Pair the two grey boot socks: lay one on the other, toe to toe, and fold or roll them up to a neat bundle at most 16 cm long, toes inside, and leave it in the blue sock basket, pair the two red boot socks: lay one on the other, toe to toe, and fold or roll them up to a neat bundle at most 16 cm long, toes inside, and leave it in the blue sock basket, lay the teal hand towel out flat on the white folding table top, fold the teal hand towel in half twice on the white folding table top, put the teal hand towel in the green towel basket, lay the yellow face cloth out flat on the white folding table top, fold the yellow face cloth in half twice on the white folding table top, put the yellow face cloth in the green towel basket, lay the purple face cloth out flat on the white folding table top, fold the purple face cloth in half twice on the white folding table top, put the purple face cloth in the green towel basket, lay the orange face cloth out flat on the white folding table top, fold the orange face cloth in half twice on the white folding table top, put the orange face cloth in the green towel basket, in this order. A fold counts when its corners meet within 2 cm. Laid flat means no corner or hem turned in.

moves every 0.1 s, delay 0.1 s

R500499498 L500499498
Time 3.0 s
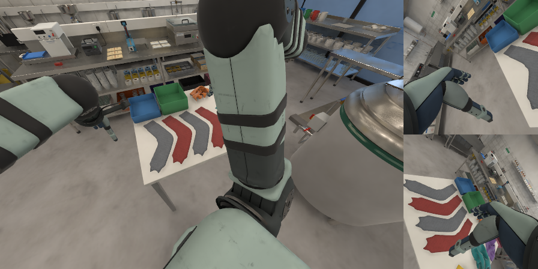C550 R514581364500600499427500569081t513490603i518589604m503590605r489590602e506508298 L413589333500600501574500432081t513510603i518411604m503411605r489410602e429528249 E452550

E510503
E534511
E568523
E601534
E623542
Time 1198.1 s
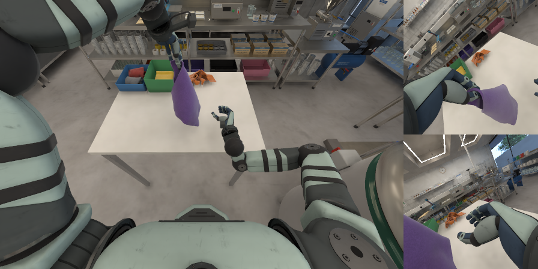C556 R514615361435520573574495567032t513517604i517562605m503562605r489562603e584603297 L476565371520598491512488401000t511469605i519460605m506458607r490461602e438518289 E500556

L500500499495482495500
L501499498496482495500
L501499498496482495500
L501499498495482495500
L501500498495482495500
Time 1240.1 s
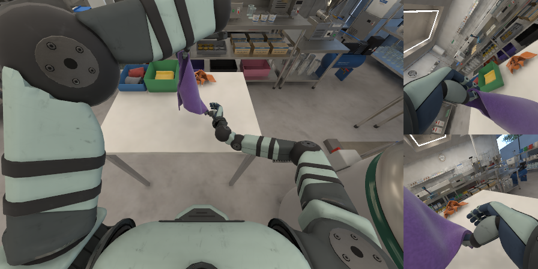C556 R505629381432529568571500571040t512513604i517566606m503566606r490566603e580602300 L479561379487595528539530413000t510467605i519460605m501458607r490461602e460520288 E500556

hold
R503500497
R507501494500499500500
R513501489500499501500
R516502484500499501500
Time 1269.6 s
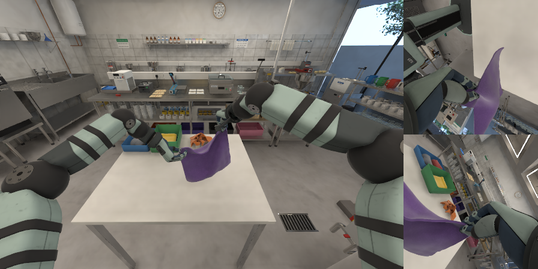C533 R518573377507596527463477590000t515529606i521541605m503542606r490538602e568536291 L474596364576539553473444579000t509468605i519460605m501458607r490461602e409560299 E500533

R500497495498501498500 L502501492493496494500
R500498496 L502500494496498496500
hold
Li497509496
hold
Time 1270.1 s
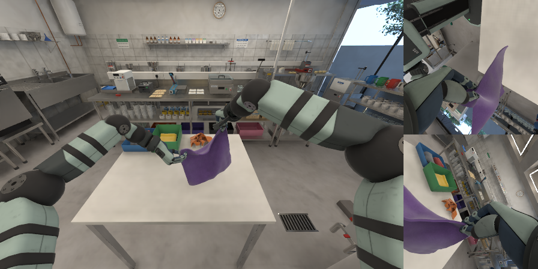C533 R517572376509596525464480591000t515529606i521541605m503542606r490538602e566534290 L475596361576538554465454582000t509468605i519460605m501458607r490461602e404566298 E500533

hold
Li501510495
hold
L502500498
R501499498
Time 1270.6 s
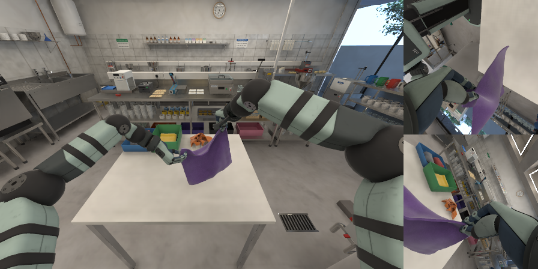C533 R517572376509596525464480591000t515529606i521541605m503542606r490538602e566534290 L475596361576538554465454582000t508467605i516460605m501457607r490461602e404566298 E500533

hold
L501499499
hold
R501499499
L501499498500499500500
hold
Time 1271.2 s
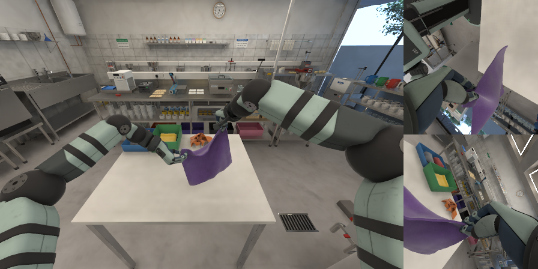C533 R517572376509596525464480591000t515529606i521541605m503542606r490538602e566534290 L475596361576538554465454582000t508467605i516460605m501457607r490461602e405566299 E500533

hold
hold
hold
hold
hold
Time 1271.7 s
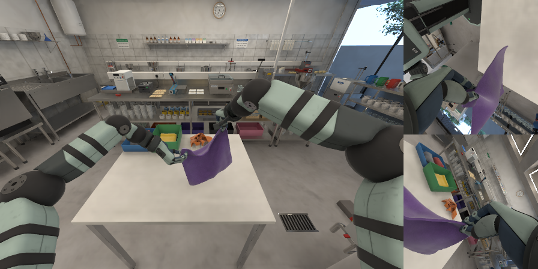C533 R518572376509596525464480591000t515529606i521541605m503542606r490538602e566534290 L475596361575538554465454581000t508467605i516460605m501457607r490461602e404566298 E500533

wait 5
R502501500501500501500 L499499501501500501500
R503502502502499502500 L498499504503501503500
R505505505504498504500 L498498510505501506500
R506507508506497506500 L497497515507500508500
R508510511507497507500 L496495520509500510500
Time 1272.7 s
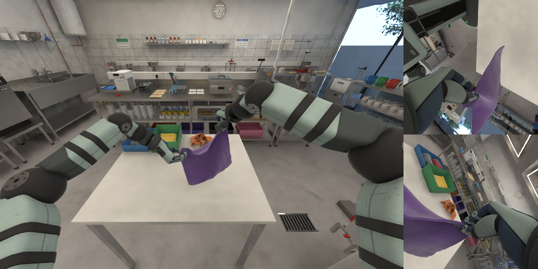C533 R518573377506596528463476590000t515529606i521541605m503542606r490538602e569536291 L474596364574539555467449580000t508467605i516459605m501457607r490461602e407564299 E500533

R508511512508496508500 L495494523511501512500
R507512512509496508500 L495493524511501512500
R506512512509496508500 L496494524511500512500
R504513512509496508500 L497494524512500512500
R503514512509496509500 L497493525512501512500
